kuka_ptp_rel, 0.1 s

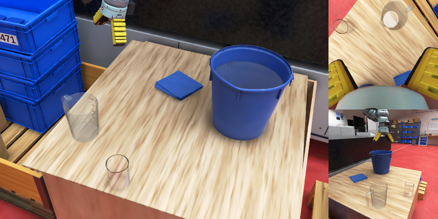R joints -31 -4 -26 33 -53 -30 -14, 473 101 969, 27 -4 -96, 18 -98 9, 87. Torso joints 814. Camera 668 974 1444, -30 -70 -65, -93 38 2

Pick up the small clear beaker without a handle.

PTP_REL {A1 -1.25, A2 -0.15, A3 1.83, A4 -0.68, A5 3.39, A6 1.53, A7 1.47}
